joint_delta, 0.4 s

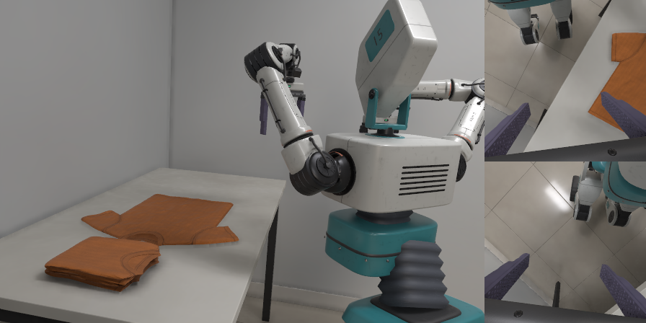R joints -10 134 45 122 -39 88 -127, 296 -225 999, 0 0 -100, 0 100 0, 128. L joints 148 14 -122 73 -34 98 -134, 430 96 1092, 0 0 -100, 0 100 0, 128. Torso joints 212. Base. Camera -630 786 1213, 87 -45 -18, -45 -89 6

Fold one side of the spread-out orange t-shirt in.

R498502500499500499500500 L499500500498500501499500 B541504627
